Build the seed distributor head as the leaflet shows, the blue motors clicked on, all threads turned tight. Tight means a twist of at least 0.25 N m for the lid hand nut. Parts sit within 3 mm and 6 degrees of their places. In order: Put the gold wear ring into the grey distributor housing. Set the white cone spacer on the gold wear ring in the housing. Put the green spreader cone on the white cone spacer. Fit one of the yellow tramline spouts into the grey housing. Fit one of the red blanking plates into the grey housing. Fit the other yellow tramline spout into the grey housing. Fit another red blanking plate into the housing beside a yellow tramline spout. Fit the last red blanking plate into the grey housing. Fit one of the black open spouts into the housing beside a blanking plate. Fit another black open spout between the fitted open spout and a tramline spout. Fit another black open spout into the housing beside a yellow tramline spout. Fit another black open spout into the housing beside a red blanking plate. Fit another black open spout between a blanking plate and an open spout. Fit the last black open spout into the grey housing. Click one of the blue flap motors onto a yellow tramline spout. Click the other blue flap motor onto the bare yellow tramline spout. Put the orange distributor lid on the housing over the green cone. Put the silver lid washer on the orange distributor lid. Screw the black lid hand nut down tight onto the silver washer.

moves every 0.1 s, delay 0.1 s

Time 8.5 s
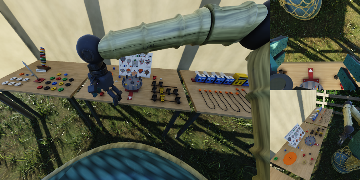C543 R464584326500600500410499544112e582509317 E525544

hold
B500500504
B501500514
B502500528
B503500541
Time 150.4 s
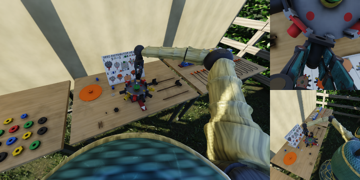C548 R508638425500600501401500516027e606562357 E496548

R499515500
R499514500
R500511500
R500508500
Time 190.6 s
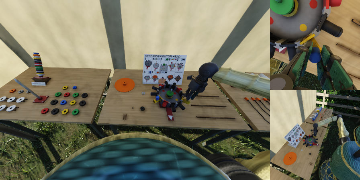C548 R600633354500600500599500512022e679566264 E496548

R500505499
R500504500
R499504500
R499504500
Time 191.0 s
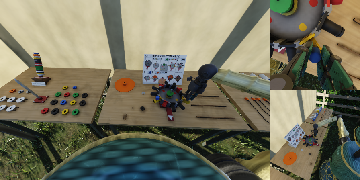C548 R600635354500600500599500512022e679567264 E496548

R499504500
R499504500
R499504500
R500504499
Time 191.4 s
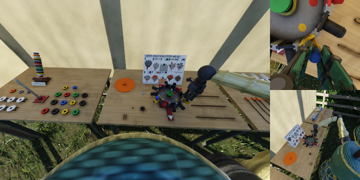C548 R600637354500600500599500512022e679567264 E496548

R500504499
R499506500
R499508500
R499510500
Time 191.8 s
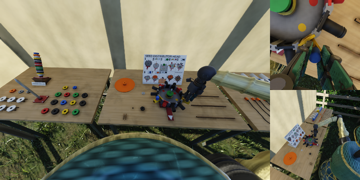C548 R600638354500600501599500512022e679567265 E496548

hold
R500510500
hold
hold
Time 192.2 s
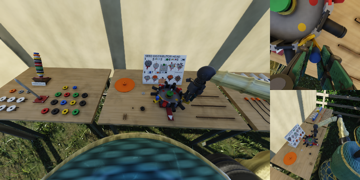C548 R601638354500600500599500512022e679567265 E496548

R499505500
R499501500500500500518
R499500500
hold
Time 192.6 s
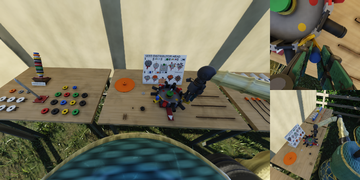C548 R600638354500600500599500512026e679567264 E496548

hold
R499498499
R500494500
R499488500
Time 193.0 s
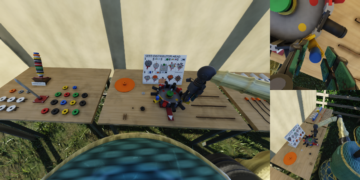C548 R600637354500600500599500512040e679567264 E496548

R497476501
R493466504
R482470510
R470481516500500500524
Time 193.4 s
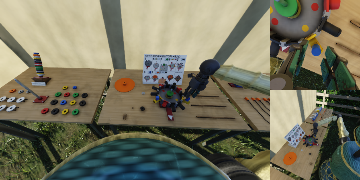C548 R598626355500600501599500512040e679564265 E496548

R458491523
R450497527e471456558
R444499530500500500500e465459562
R442501531
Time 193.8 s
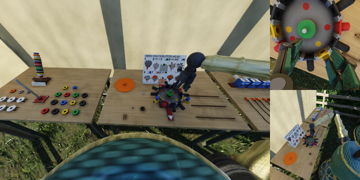C548 R580623366500600500599500512064e671547285 E496548

R442503531
R441505532
R441510532
R441516532e450493554
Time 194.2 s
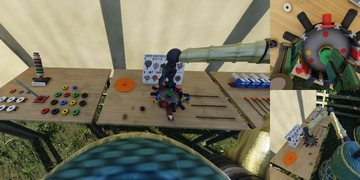C548 R554624380501600500599499512064e651532312 E496548

R442520532
R442523532
R442524532
R441523532
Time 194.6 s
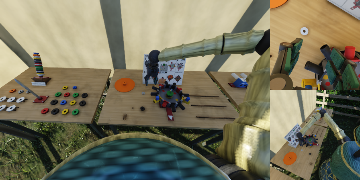C548 R529633394501600499599499512064e627530335 E496548

R441523532
R442524532
R442523532
R442523533e443525528
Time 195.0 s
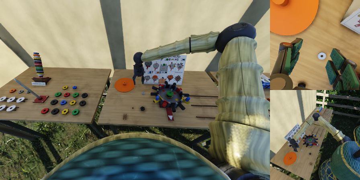C548 R504643408501600499599500512064e602535353 E496548

R443523532
R445523531
R454520526501500501500
R464517520
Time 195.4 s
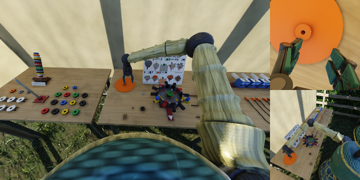C548 R480653422501600499599500512064e576546364 E496548

R478511514
R490505508
R497502503
hold
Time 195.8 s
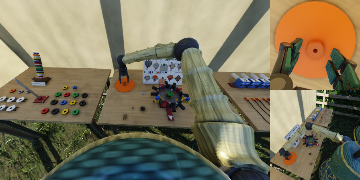C548 R471657427500600500599500512064e564552367 E496548

hold
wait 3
R501499500
hold
hold
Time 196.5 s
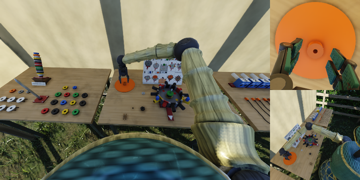C548 R471657427500600500599500512064e564552367 E496548

hold
R500504500
R500509500
R500515500
R500518500
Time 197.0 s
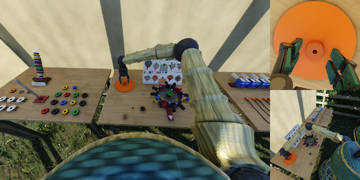C548 R472659427500600500599500512064e564553367 E496548

R500517500
R500511500
R500505500
hold
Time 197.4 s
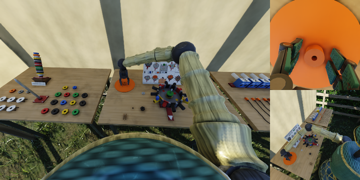C548 R472666427500600500599500512064e563557368 E496548

hold
R500499499500500500465
hold
hold
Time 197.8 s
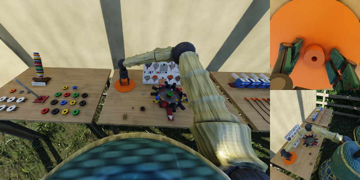C548 R472666427500600500599500512061e563557368 E496548

hold
hold
hold
R500496500
R501490499500500500490
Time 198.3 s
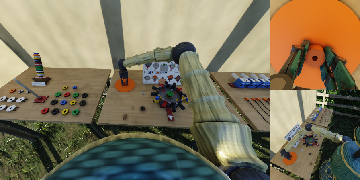C548 R472666427500600500599500512035e563557368 E496548

R508475496
R517461491
R531451484
R544448477
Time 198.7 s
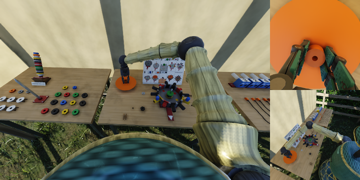C548 R477654424500600501599500512035e569551366 E496548

R554447472
R559447468
R560450467
R560457468
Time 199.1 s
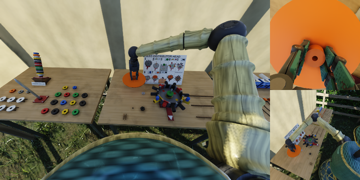C548 R500631411499600501599501512035e594534355 E496548

R560471468
R561484468
R561493468e557502462
R561497468e556508460
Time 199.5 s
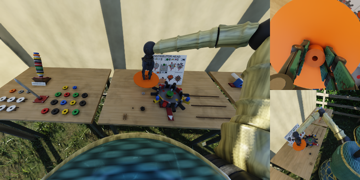C548 R526621397499600501599501512035e620526339 E496548

R561500467e554510457
R560500467499500499500e552512454
R559499468e549516452
R556499470
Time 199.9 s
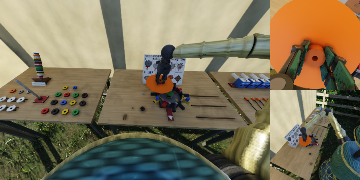C548 R552621383499600501599501512035e644530319 E496548

R548500474
R537501480
R522504488
R510507494
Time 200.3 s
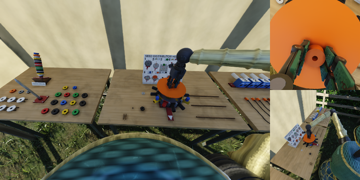C548 R571621373499600500599501512035e661538300 E496548

R504506498
R501504499
hold
hold
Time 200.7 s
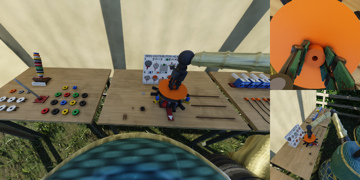C548 R573624372500600500599500512035e663540297 E496548

hold
hold
hold
R498499500
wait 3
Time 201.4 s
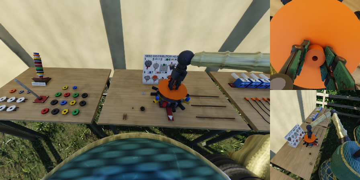C548 R572624372500600500599500512035e663540298 E496548

hold
R499500500
R499501500
R499502500
R499503499
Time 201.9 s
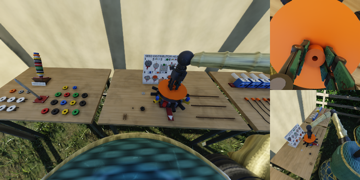C548 R572625372500600500599500512035e663540298 E496548

R499504499
R500504500
R500502500
R499500500
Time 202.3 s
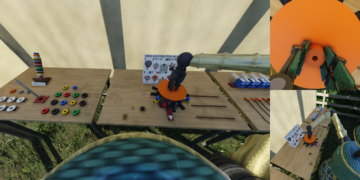C548 R572627372500600500599500512035e663541298 E496548

hold
hold
R500501499
R500504499
R499510500
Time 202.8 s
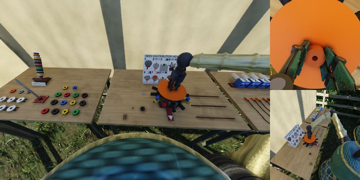C548 R572627372500600500599500512035e663541299 E496548

R499516500
R499518500
R499517500
R500512499
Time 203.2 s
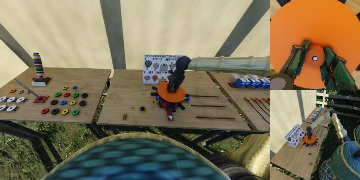C548 R572634372500600500599500512035e662542300 E496548

R499506499
R499501500
hold
hold
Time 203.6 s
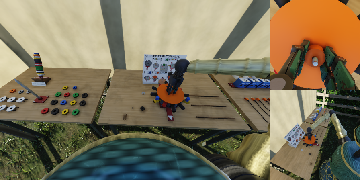C548 R572637372500600500599500512035e662543301 E496548

R499499500
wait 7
R499499500500500500519
hold
hold
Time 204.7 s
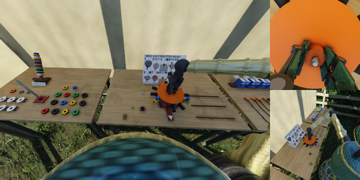C548 R572637372500600500599500512035e662543301 E496548

hold
R500499499
R500495499
R499488500
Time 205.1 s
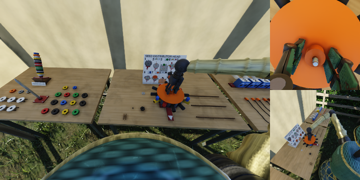C548 R572637372500600500599500512054e662543301 E496548

R496475502
R491467504500500500497
R479472508
R465482514
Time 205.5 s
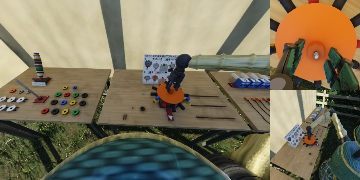C548 R571627373500600500599500512053e661539300 E496548

R451493521
R441503525e454483551
R437513527e447490555
R437522527e444496554
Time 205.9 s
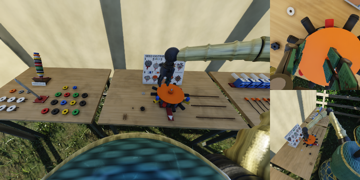C548 R551623382500600500599500512051e646530317 E496548

R441531525e445504550
R448537522e451512543
R463540516e463517533
R477540509e475519523
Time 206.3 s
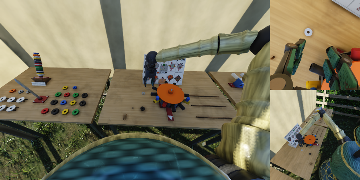C548 R526636393501600499599500512051e622531340 E496548

R490540504e485520516
R497539501e493520511
R500533500
R501527499
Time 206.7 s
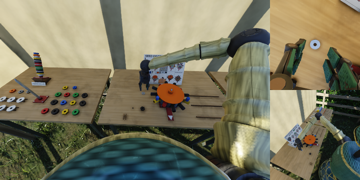C548 R519653396500600499599500512051e614539348 E496548

R501516500
R500507500
R500502500
hold
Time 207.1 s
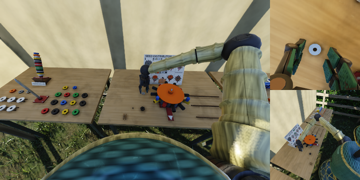C548 R520661396500600500599500512051e613543350 E496548

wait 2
R499499500
hold
R500502500
R500506500
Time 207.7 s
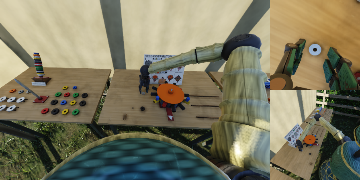C548 R520661396500600500599500512051e613543350 E496548

R500510500
R499512500
R499511499
R500507499
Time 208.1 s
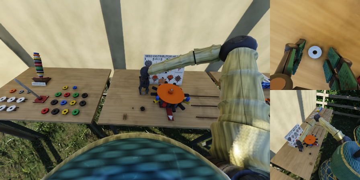C548 R519666396500600500599500512051e612545351 E496548

R500503500
hold
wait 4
R501500499
hold
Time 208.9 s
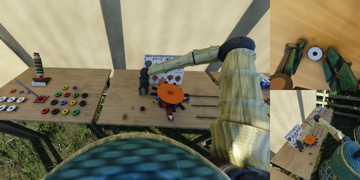C548 R519667396500600500599500512051e611546351 E496548

hold
hold
R500501500
R500503500
R500505500
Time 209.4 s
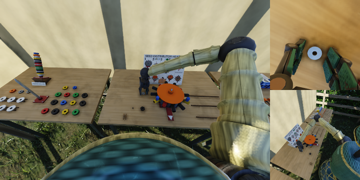C548 R520667395500600500599500512051e612546351 E496548

R499505500
R499503500
R500500500
hold
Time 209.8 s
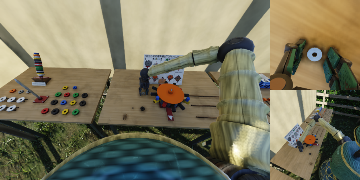C548 R520669396500600500599500512051e611547352 E496548

hold
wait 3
R499499500500500500490
R499498500500500500490
R500498500500500500470
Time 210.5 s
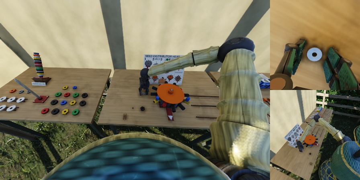C548 R520669396500600500599500512051e611547352 E496548

hold
hold
hold
hold
R499500500500500500490
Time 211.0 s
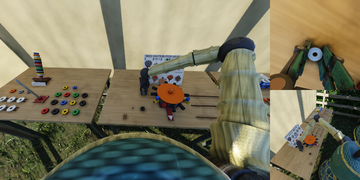C548 R520668396500600500599500512028e611547351 E496548

hold
hold
hold
R500496499
R500490499
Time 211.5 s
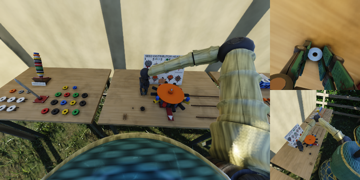C548 R520668396500600500599500512028e611547352 E496548

R500476500
R501463499
R506454497
R514451493
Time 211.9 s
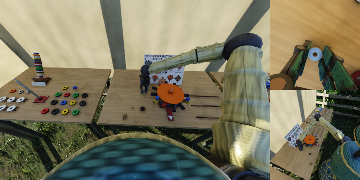C548 R520659395500600500599500512028e614542349 E496548

R526449489
R537449484
R545449480e546484457
R550450478e549490452
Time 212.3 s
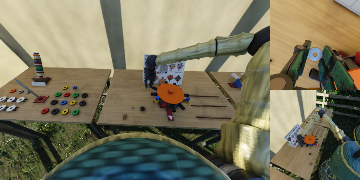C548 R531637391499600501599501512028e627531336 E496548

R551457478e547495451
R551467478e544502452
R550485479e540511456
R548501479e536518460
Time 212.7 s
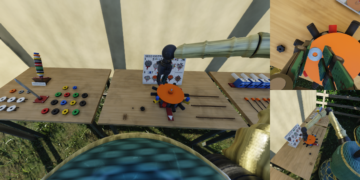C548 R552618381499600501599501512028e648529314 E496548

R541516483e528521469
R531523487e521521478
R519520492
R509512495
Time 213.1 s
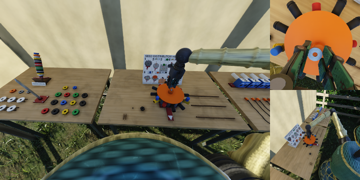C548 R570623373499600500599501512028e661537300 E496548

R502505498
hold
R500500500
hold
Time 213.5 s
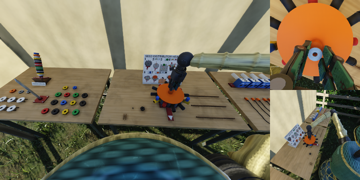C548 R572626372500600500599500512028e662540298 E496548

hold
hold
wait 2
R499500500
R498501501
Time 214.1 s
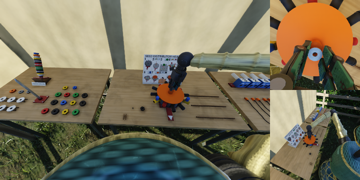C548 R572626372500600500599500512028e663540298 E496548

R498503501
R499504500
R499504499
R499504499
